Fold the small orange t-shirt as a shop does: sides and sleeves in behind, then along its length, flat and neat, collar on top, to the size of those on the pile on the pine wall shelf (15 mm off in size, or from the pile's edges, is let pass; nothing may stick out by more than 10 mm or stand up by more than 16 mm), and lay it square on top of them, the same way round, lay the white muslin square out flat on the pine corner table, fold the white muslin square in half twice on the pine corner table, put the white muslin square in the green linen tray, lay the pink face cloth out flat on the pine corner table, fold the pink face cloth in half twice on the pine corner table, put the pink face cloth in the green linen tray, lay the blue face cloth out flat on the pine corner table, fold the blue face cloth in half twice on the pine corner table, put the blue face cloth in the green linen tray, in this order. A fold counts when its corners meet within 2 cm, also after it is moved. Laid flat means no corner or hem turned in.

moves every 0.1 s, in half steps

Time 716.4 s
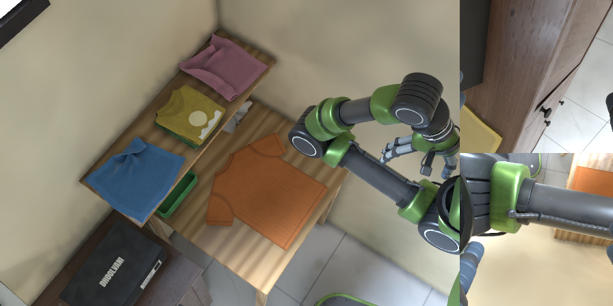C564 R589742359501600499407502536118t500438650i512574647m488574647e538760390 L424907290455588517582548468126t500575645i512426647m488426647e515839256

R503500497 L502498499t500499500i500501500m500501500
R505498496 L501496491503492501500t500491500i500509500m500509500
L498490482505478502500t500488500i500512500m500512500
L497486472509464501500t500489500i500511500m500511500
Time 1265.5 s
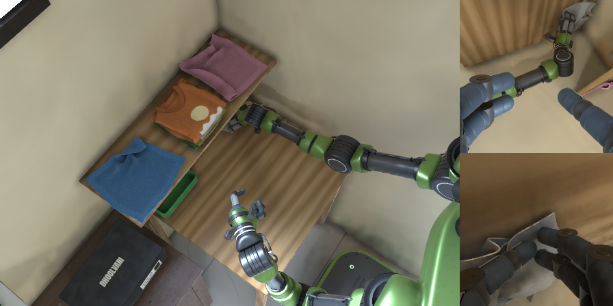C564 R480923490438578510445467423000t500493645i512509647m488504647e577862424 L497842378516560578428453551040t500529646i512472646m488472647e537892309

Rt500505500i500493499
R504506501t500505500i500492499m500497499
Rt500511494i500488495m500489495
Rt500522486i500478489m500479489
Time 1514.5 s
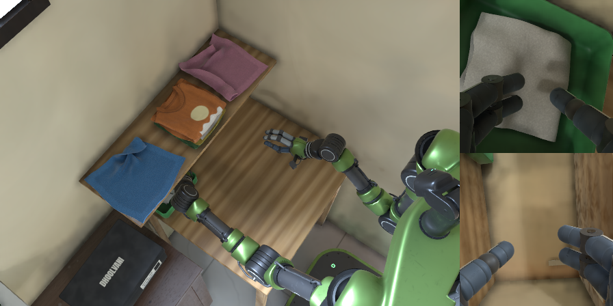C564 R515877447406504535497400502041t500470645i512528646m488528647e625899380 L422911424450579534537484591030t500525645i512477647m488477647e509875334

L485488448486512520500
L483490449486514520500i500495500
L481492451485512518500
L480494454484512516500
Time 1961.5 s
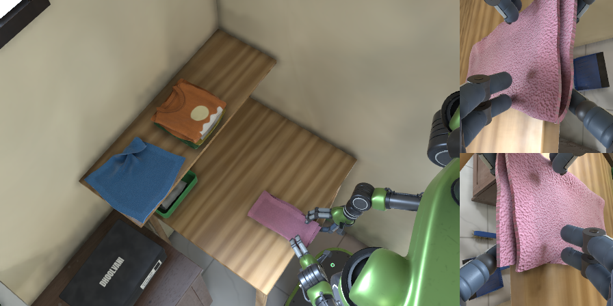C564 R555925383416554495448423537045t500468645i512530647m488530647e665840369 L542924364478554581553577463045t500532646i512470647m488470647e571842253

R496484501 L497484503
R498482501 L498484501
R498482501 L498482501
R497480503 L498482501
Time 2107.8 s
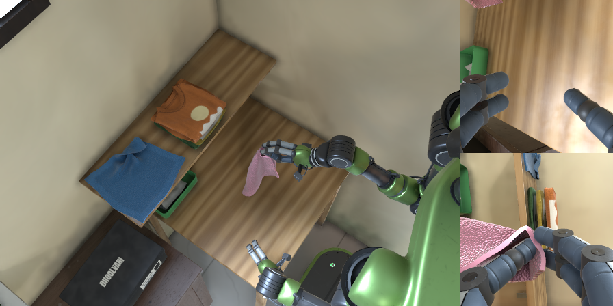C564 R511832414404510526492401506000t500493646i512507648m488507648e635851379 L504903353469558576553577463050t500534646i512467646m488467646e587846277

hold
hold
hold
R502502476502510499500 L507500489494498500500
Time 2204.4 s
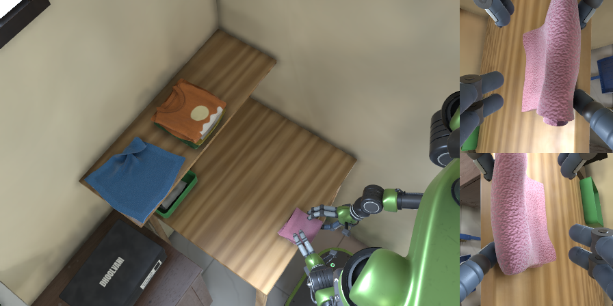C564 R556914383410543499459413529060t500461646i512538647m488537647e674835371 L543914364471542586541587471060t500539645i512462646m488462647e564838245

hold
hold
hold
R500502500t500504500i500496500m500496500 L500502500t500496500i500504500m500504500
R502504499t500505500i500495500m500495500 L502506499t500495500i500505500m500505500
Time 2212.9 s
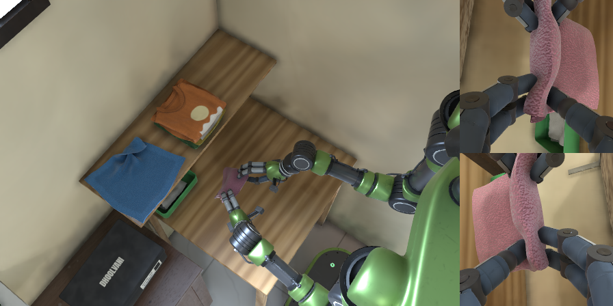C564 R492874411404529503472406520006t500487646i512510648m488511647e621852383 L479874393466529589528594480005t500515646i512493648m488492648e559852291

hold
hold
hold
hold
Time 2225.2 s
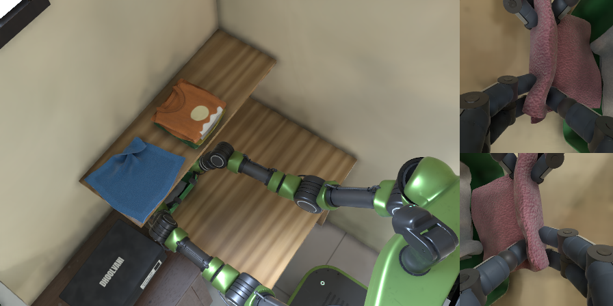C564 R420900434401511505489401507006t500487646i512510648m488511647e550873392 L407900416462511592511599492005t500515646i512492648m488491648e494874312

R519502487493500492500 L519502487493500492500
R519502487493500492500 L519502487492500490500
R518502490494500489500 L517502488492500490500
R518502490494500489500 L515502489492500490500
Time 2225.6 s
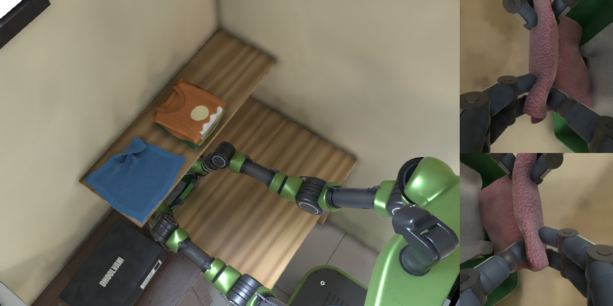C564 R423901432401516505484402511006t500487646i512510648m488511647e552874391 L409901414463517591516598488005t500515646i512493648m488491648e495875311

R514500491 L511500490
hold
hold
hold
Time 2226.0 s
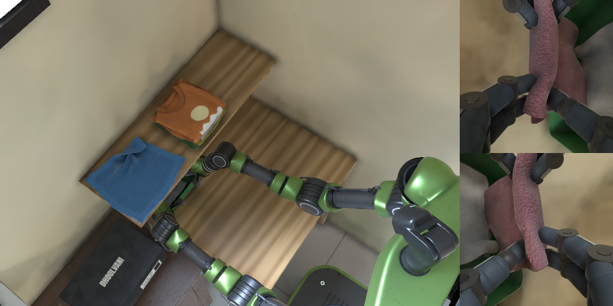C564 R424901431402519505482402512006t500487646i512510648m488511647e552875391 L410902413463519591518597487005t500515646i512493648m488491648e496876311

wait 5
R508500497496500495500 L507500496496500495500
R511502494492500488500 L510500492492500490500
R514502491489500485500 L514502491489500485500
R514502491487500481500 L513502489488500483500
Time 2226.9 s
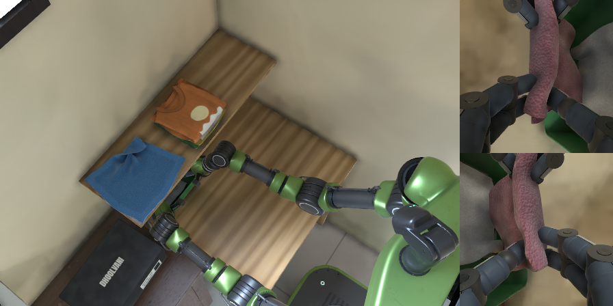C564 R424902431403522504479403515006t500487646i512510648m488511647e552875391 L411902413464522591521597485005t500515646i512493648m488491648e495875311

R514504491487500481500 L514504491487500481500
R513504494487500481500 L512504492487500481500
R511504494485500482500 L510506492487500479500
R509504495485500482500 L508506493485500480500
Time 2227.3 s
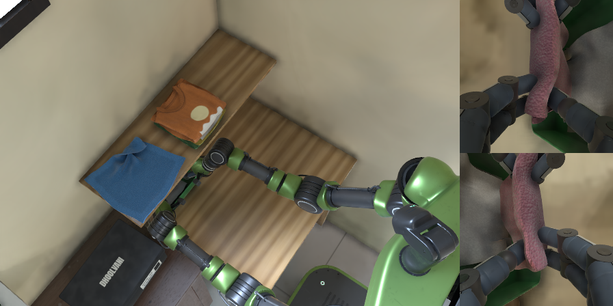C564 R426903429406533502468408522006t500487646i512509648m488511647e550873392 L413903411467533589532592477005t500515646i512493648m488492648e494874312

R509506495485500480500 L506506494485500482500
R509506495487500481500 L507506496487500481500
R507502496491500486500 L507504496491500486500
hold
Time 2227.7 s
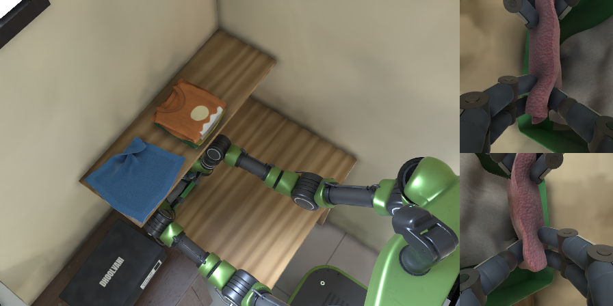C564 R427904429409542500459413529006t500487646i512509648m488511647e548870394 L414905411471542586541587471005t500515646i512493648m488492648e491871314

hold
hold
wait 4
L503496497
hold
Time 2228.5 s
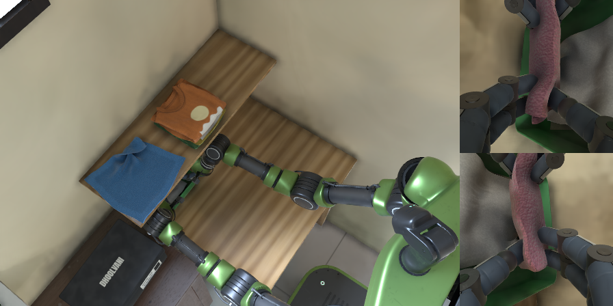C564 R427905429410543499458414529006t500487646i512509648m488511647e547869394 L414905410472543586542586470005t500515646i512493647m488492648e491870314

hold
hold
R506502498496500495500 L505502496496500495500
R507506496492500490500 L507506496492500490500
R511510494489500485500 L508510493489500485500
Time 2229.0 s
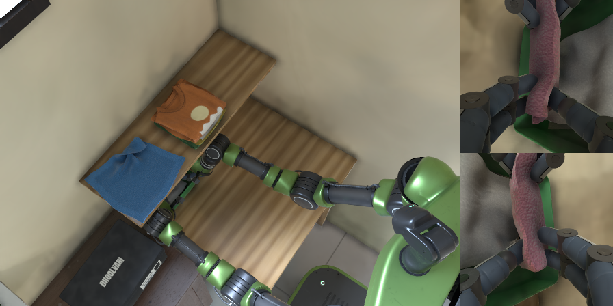C564 R428905428411545498457415531006t500487646i512509648m488511647e547869394 L415905410472545585544585469005t500515646i512493647m488492648e491870314

R511512494488500483500 L510510492488500483500
R511512494487500481500 L510510492488500483500
R511510494488500483500 L510510492488500483500
hold
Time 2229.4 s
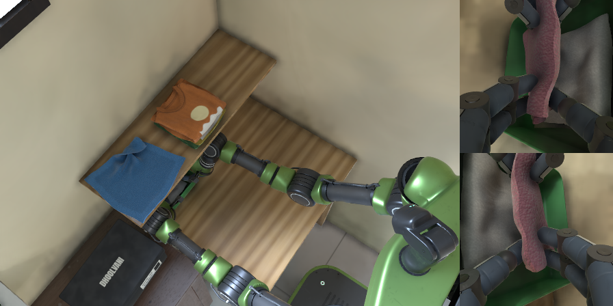C564 R429907427415553495449422536006t500487646i512509647m488510647e544865396 L416908409477553582551578464005t500515646i512493647m488492648e488867316

R507502496496500493500 L505502496494500494500
R504500499
hold
hold
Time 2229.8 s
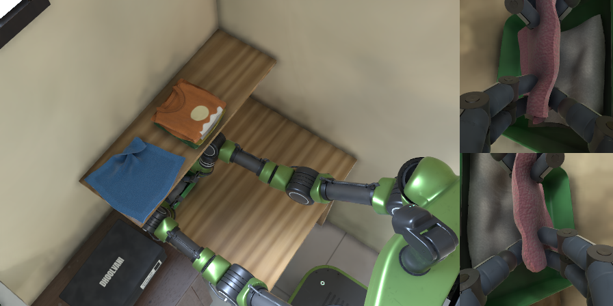C564 R429908427417555494447424538006t500487646i512509647m488510647e543864396 L416908409478555580553576462005t500515646i512493647m488492648e488865317

hold
R502496499m500490496 L500496500
R502494499501500502500t500511495i500493496m500495497 L500494500503500501500t500489495i500506496m500507496
R502492499501500504500t500500498i500504498m500504499 L500494500503500503500t500499497i500494498m500496498
R502492499t500492499i500511499m500510500 L501494497t500506499i500487499m500488499
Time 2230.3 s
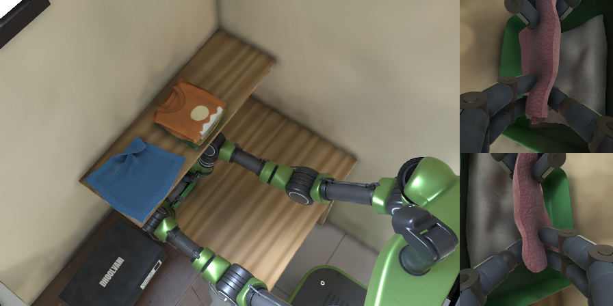C564 R429908427417555494447424537008t500486646i512511647m488512646e544864396 L416908409478555581553576462007t500515646i512491647m488491647e488865317

R502492499503500503500t500491499i500511499m500510500 L502492499503500503500t500507499i500487499m500487499
R500492500503500503500t500491500i500510500m500509501 L500492500503500503500t500507501i500488500m500488500
R500492500504500505500t500495500i500505500m500504500 L500492500504500505500t500504500i500494500m500495500
Rt500499500i500501500m500501500 Lt500501500i500498500m500499500
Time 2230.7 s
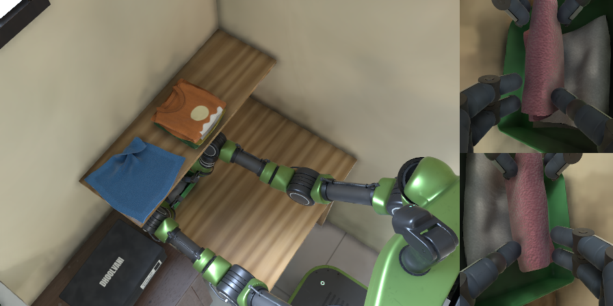C564 R429907427416553495449422536028t500477645i512522646m488522647e544865396 L416907409477553582551578464028t500523646i512478646m488478646e488866316

R502494499 L502494499i500501500
Rm500499500 Lt500499500
Rt500501500 L502496499
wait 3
R505498502 L500498494
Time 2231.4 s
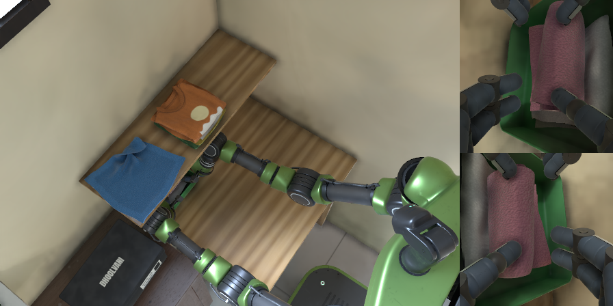C564 R429906428415552495450421536027t500478645i512521646m488521646e544866396 L416907409477552582550579464026t500522645i512479646m488478646e488867316

R509498508 L497498491
R513498513 L492496484
R514498516 L489496480
R517496520 L486496477
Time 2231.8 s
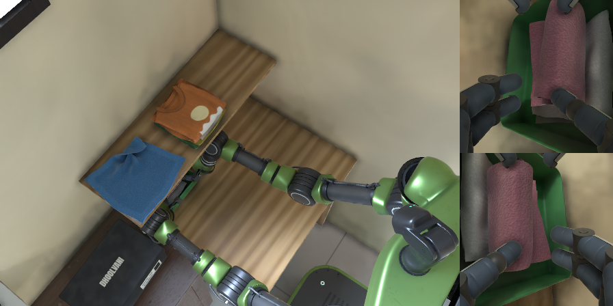C564 R430906429415552495450421536026t500478645i512521646m488521646e545866397 L415906407476552582550579464026t500522645i512479646m488478646e488867315

R518496523 L485498475
R518496523 L485498475
R517498520 L488498479
R513498514 L490498482
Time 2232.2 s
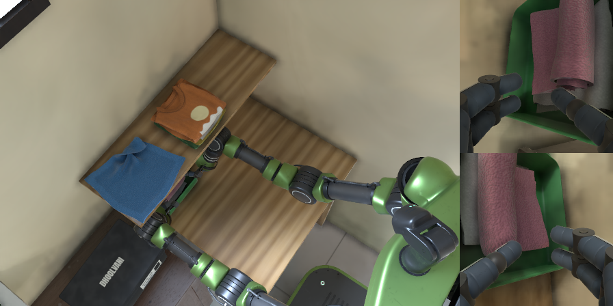C564 R432906433415552495450421536026t500478645i512521646m488521646e546866398 L412906404477552582550579464026t500522645i512479646m488478646e487867314

R512498511 L493496485
hold
hold
L501498497
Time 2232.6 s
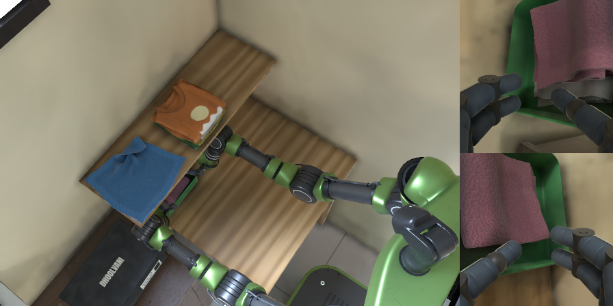C564 R434906434415552495450421536026t500478645i512521646m488521646e547867399 L411906402477552582550579464026t500522645i512479646m488478646e486867313

hold
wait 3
R501492497500504506500 L507492496504500507500
R499486496501508510500 L513486489508500512500
R499484496501512515500 L520482485511500515500
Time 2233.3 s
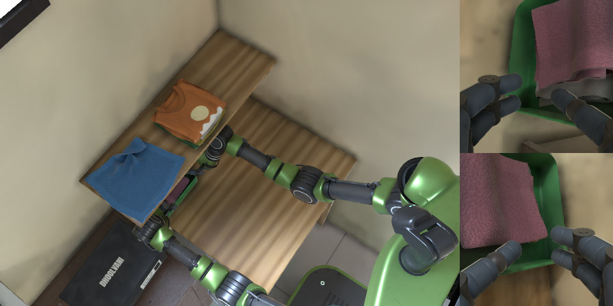C564 R434906435414551496451421536026t500478645i512521646m488521646e548868398 L411906402476551582549580465026t500522645i512479646m488478646e488869312

R499480496501514516500 L523478480512498517500
R499482496501516516500 L528476476512498517500
R498480494501516516500 L530476471510498516500
R492486490494522513500 L535476467509498514500
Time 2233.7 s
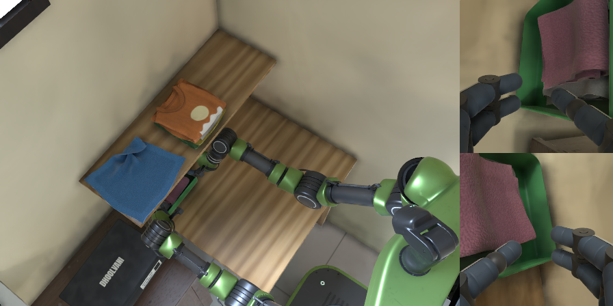C564 R433903434410543504462416539026t500478645i512521646m488521646e551872395 L415902399470543585541586471026t500522645i512479646m488478646e494877307

R487490486484526510500 L536476464507496515500
R483496482477530508500 L538476464506496513500
R482496483473532507500 L540474461506496511500
R483498482473534507500 L541476459
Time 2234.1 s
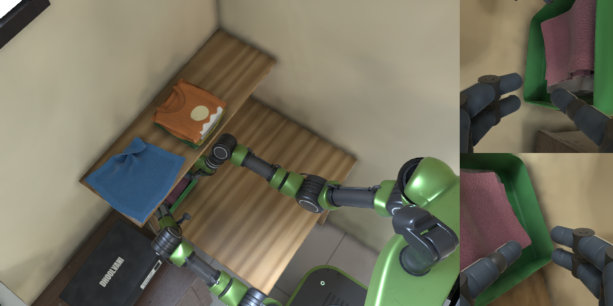C564 R430902432409540514473419552026t500478645i512521646m488521646e552874393 L420898393466538586536590475026t500522645i512479646m488478646e502883302

R481496481472534505500 L541476454501498504500
R483498480472534505500 L541476452498498501500
R481498481472534505500 L542478450497498499500
R481498481473534507500 L542478450497496497500
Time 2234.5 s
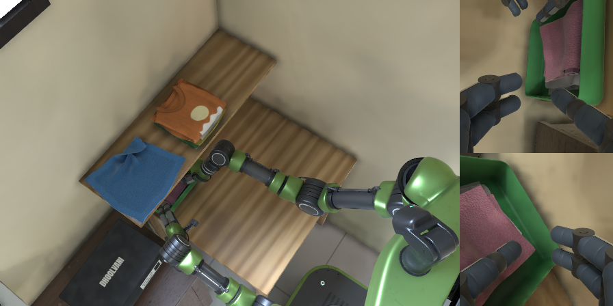C564 R427901430412540525486428568026t500478645i512521646m488521646e552875390 L426895386464537586535590475026t500522645i512479646m488478646e508888297

R482498483473532507500 L540480450496496495500
R489498487480522505500 L530484464497498497500
R495498491 L518490479
hold
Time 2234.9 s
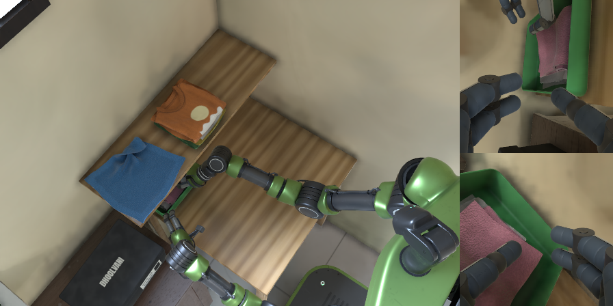C564 R425901428415541532498436577026t500478645i512521646m488521646e551875388 L431892380464540584537589474026t500522645i512479646m488478646e511890294

R500498500498502501500
R502498499
hold
R501498497498502501500t500495500i500505500m500505500 L505498496
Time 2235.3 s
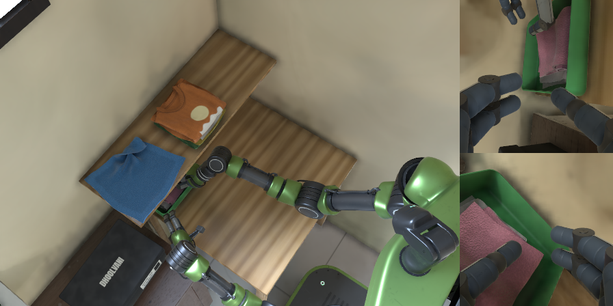C564 R425901428415541532499437578026t500478645i512521646m488521646e551875388 L432892379464540584537589474026t500522645i512479646m488478646e511890294

R496498493492510503500t500487500i500513500m500513500 L516492484497500499500
R488498489484520503500t500479500i500521500m500521500 L524488471497498497500
R484496484477528506500t500474500i500526500m500526500 L522488471
R482496483474532505500t500472500i500528500m500528500
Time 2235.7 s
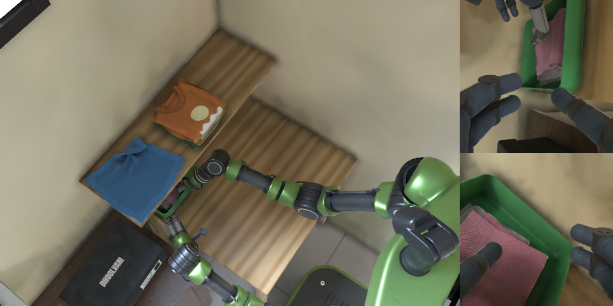C564 R423901426418543537508444582071t500455646i512543647m488543647e550875387 L434891376464541583538588473026t500522645i512479646m488478646e513891292

R481496481472532505500t500477500i500524500m500524500
R480496484472534505500
R482496483473534507500 L504498499
R481496481473534507500
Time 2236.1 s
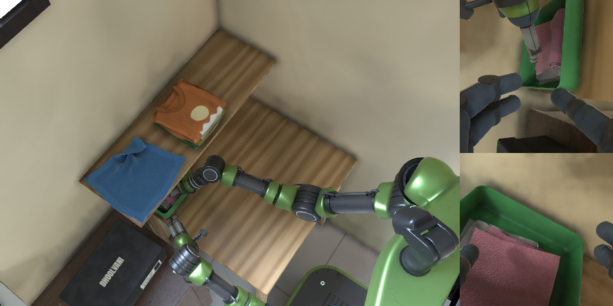C564 R419901424424547545525457587108t500437646i512562647m488562647e548873385 L435891375464541583539588473026t500522645i512479646m488478646e513891292

R481496481473534507500
R479494482473534507500
R479496482472532505500
R482496483472532505500
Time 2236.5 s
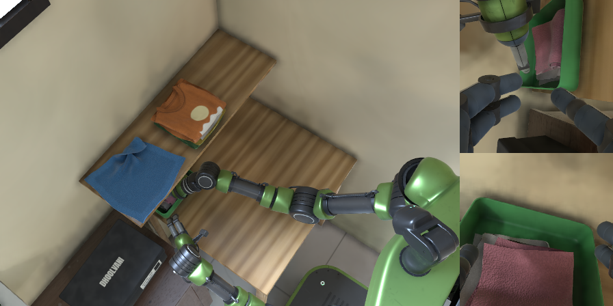C564 R416901421431552551542471586109t500437646i512563647m488562647e545872382 L435891375464541583539588473026t500522645i512479646m488478646e513891292

R487496487480522505500
hold
hold
R502498499498502501500
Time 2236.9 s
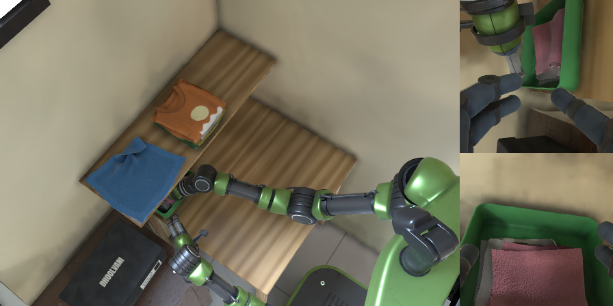C564 R415901420435554553549477584109t500437646i512563647m488562647e543870381 L435891375464541583539588473026t500522645i512479646m488478646e513891292

hold
hold
hold
R498508501496502495500
R497518503490502491500
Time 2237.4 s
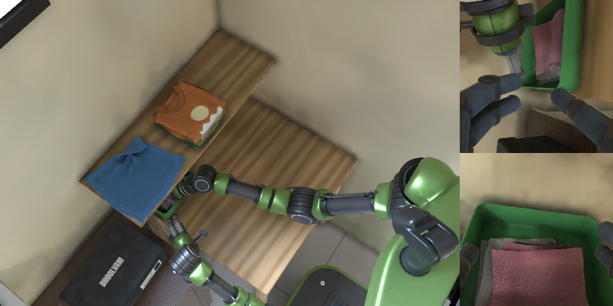C564 R415901420435555553549478584109t500437646i512563647m488562647e543870381 L435891375464541583539588473026t500522645i512479646m488478646e513891292

R493526504487504487500
R491528505485504486500
R491530505485504486500
R491528505485504486500
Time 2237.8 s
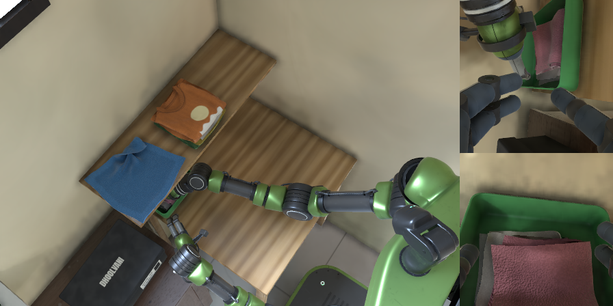C564 R413906421440563550550480585109t500437646i512563647m488562647e538864383 L435891375464541583539588473026t500522645i512479646m488478646e513891292

R495526504488502489500
R499524503
R503522501
R502520499
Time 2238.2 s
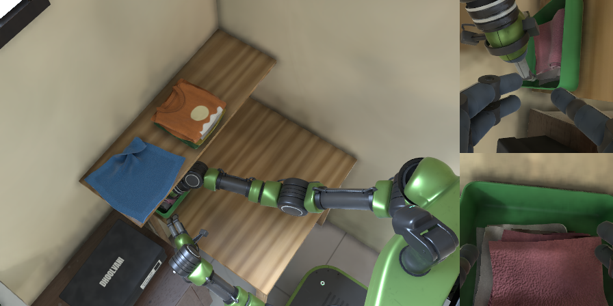C564 R412911422444568547549482585109t500437646i512563647m488562647e535859385 L435891375464541583539588473026t500522645i512479646m488478646e513891292

R504520499
R504520499e492496503
hold
hold
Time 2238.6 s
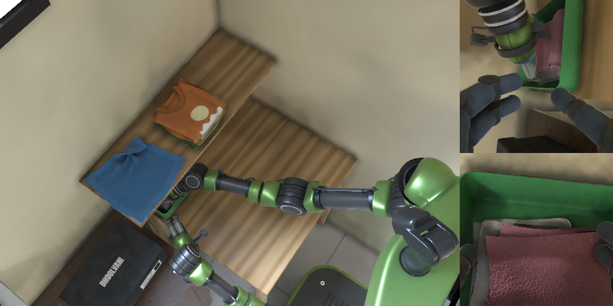C564 R412914422444569547549483585109t500437646i512563647m488562647e534859385 L435891375464541583539588473026t500522645i512479646m488478646e513892292

hold
hold
R503498503
R504498505
R505498509
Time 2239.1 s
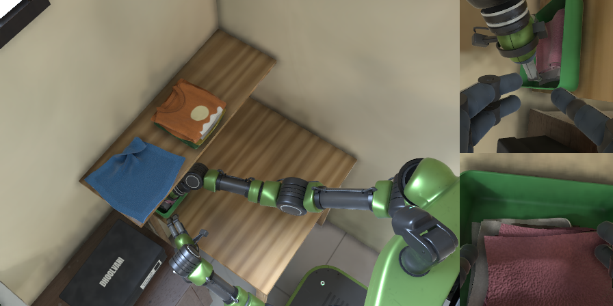C564 R412914422444568547549483585109t500437646i512563647m488562647e534859385 L435891375464541583539588473026t500522645i512479646m488478646e513892292

R507498508
R505498509
R504498507
R503496508
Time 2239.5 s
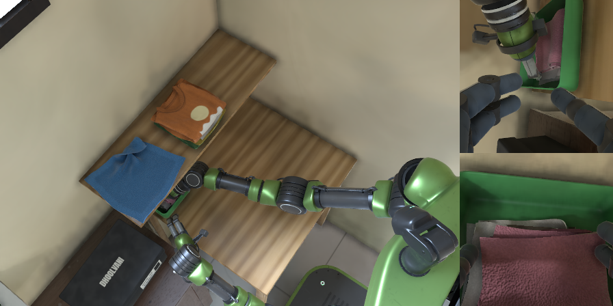C564 R412915423444568547549483585109t500437646i512563647m488562647e534858386 L435891375464541583539588473026t500522645i512479646m488478646e513892292

R503498509
R503498509
R503498509
hold
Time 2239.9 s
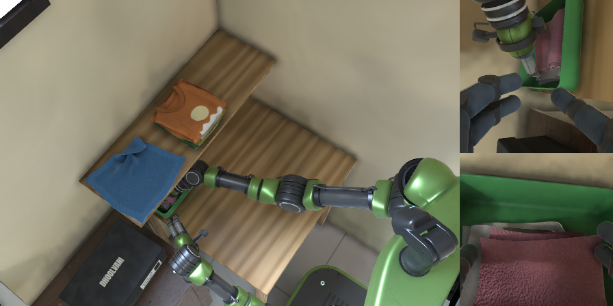C564 R412915425444568547549483585109t500436646i512563647m488562647e533857387 L435891375464541583539588473026t500522645i512479646m488478646e513892292

hold
hold
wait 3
R506496500
hold
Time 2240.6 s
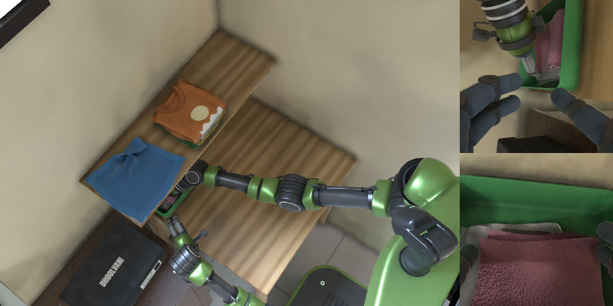C564 R412914425444568547549483585109t500436646i512563647m488562647e533857387 L435891375464541583539588473026t500522645i512479646m488478646e513892292

hold
hold
R504498499
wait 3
R503496501
R501496504
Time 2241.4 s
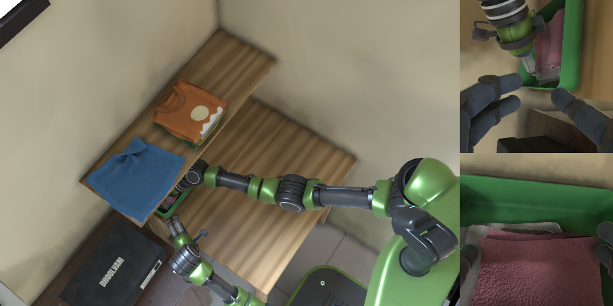C564 R412914425444568547549483585109t500436646i512563647m488562647e533857387 L435891375464541583539588473026t500522645i512479646m488478646e513892292

R500496506
R500498506
R500496506
R500498506
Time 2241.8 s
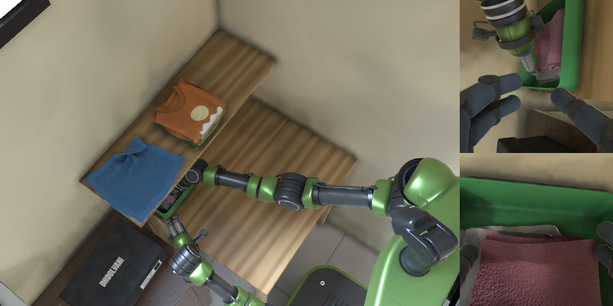C564 R412915427444569547549483585109t500436646i512563647m488562647e532855388 L435891375464541583539588473026t500522645i512479646m488478646e513892292

R502496506
hold
R504496501
hold
hold
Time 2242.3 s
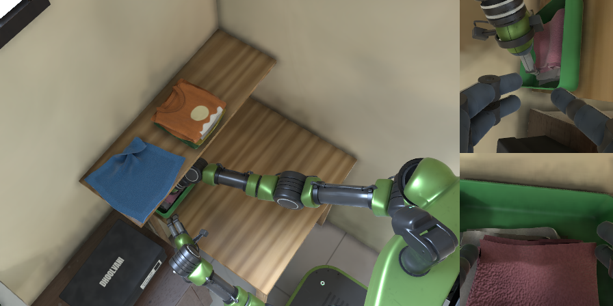C564 R411914427444568547549483585109t500436646i512563647m488562647e532854389 L435891375464541583539588473026t500522645i512479646m488478646e513892292

R502496495
R500496494
R499496490
R499496490
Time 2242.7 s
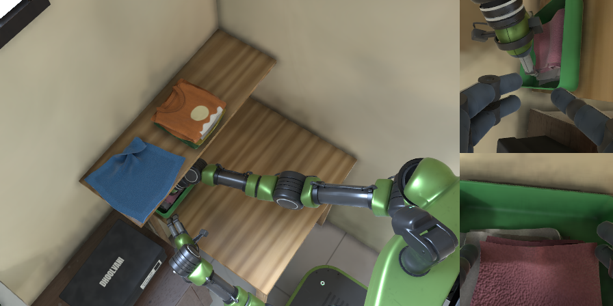C564 R411914427444568547549483585109t500436646i512563647m488562647e531853388 L435891375464541583539588473026t500522645i512479646m488478646e513892292

R499496490
R499494490
R501488491
R504480492
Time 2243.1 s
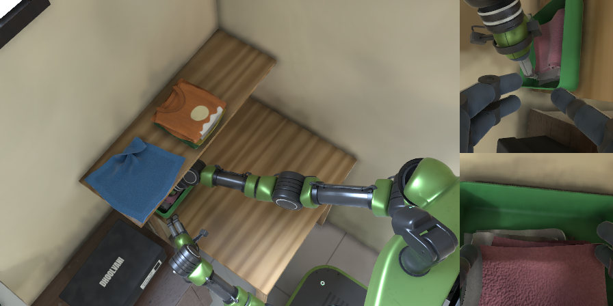C564 R410914425444568547549483585109t500436646i512563647m488562647e530852388 L435891375464541583539588473026t500522645i512479646m488478646e513892292

R506476492
R508474491
R508472493
R510474492
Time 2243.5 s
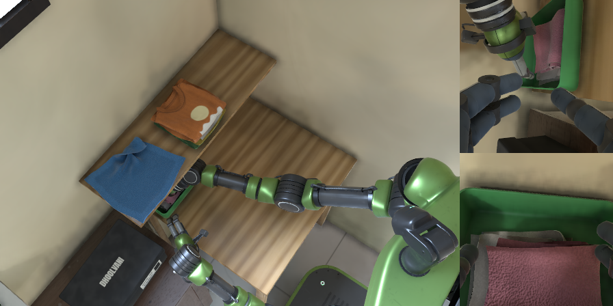C564 R410910424444569547549483585109t500436646i512563647m488562647e532856387 L435891375464541583539588473026t500522645i512479646m488478646e513892292

R509480495
R505486496
hold
hold
